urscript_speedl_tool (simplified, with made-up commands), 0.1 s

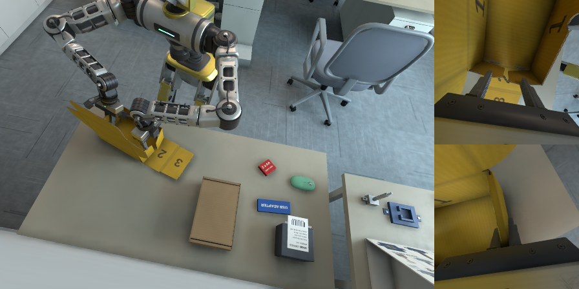R -401 883 560, -18 94 -29, -87 -1 49, 9. L -199 825 447, -1 100 -1, 50 1 87, 61. Base. Camera 916, 8 88 47, 100 -9 0

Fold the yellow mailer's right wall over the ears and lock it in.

right: speedl(in_tool([-0.008, -0.001, 0.022, 0.00, 0.00, 0.00]), a=5)
right: rq_move(236)
left: speedl(in_tool([0.000, 0.000, 0.000, 0.00, 0.00, 0.00]), a=5)
left: rq_move(110)
set_base([0.000, 0.000, 0.00])
